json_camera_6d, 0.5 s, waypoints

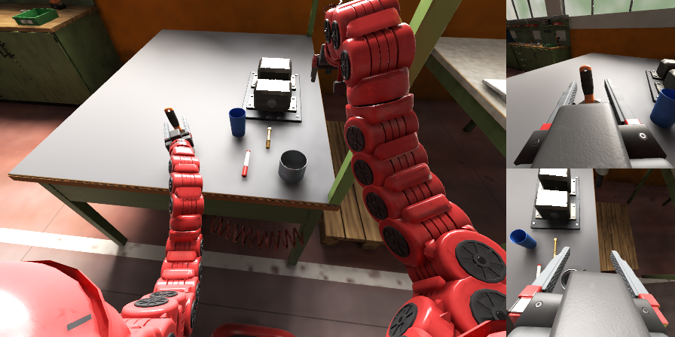R 216 -251 608, 20 0 98, 97 13 -20, 80. L -279 -164 783, -34 -69 64, 93 -34 13, 54. Camera 663, 0 -64 -77
{"right": {"position": [0.216, -0.251, 0.608], "rotation": [0.129, -0.991, -0.025, 0.972, 0.131, -0.197], "gripper": 0.080}, "left": {"position": [-0.279, -0.164, 0.783], "rotation": [-0.128, -0.644, -0.754, 0.932, -0.338, 0.131], "gripper": 0.054}}

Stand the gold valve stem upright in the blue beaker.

{"right": {"position": [0.216, -0.251, 0.608], "rotation": [0.129, -0.991, -0.026, 0.972, 0.131, -0.196], "gripper": 0.080}, "left": {"position": [-0.153, -0.138, 0.772], "rotation": [-0.081, -0.846, -0.527, 0.970, -0.188, 0.152], "gripper": 0.054}}
